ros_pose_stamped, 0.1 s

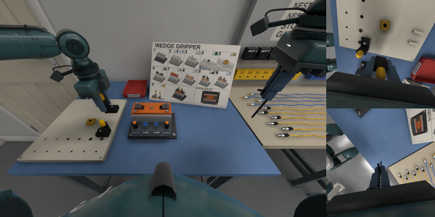R 340 -265 1085, 0 -1 -100, 94 -35 0, 4. L 429 225 967, 1 -3 -100, 100 0 1, 31. Base. Head 0 43. Camera 112 0 1245, 73 0 -68, 0 -100 0
right_pose: {position: {x: 0.3401, y: -0.2654, z: 1.0853}, orientation: {x: 0.821, y: 0.571, z: -0.003, w: 0.003}}
right_gripper: {position: 0.0042}
left_pose: {position: {x: 0.4294, y: 0.2251, z: 0.9670}, orientation: {x: 0.707, y: 0.707, z: -0.007, w: 0.012}}
left_gripper: {position: 0.0314}
base: {forward: 0.0000, left: 0.0000, turn_left: 0.000}
head: {pan: 0.001, tilt: 0.751}

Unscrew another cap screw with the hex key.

right_pose: {position: {x: 0.3401, y: -0.2655, z: 1.0857}, orientation: {x: 0.821, y: 0.571, z: -0.003, w: 0.004}}
right_gripper: {position: 0.0000}
left_pose: {position: {x: 0.4294, y: 0.2518, z: 0.9280}, orientation: {x: 0.708, y: 0.707, z: 0.003, w: 0.003}}
left_gripper: {position: 0.0000}
base: {forward: -0.0001, left: 0.0000, turn_left: 0.000}
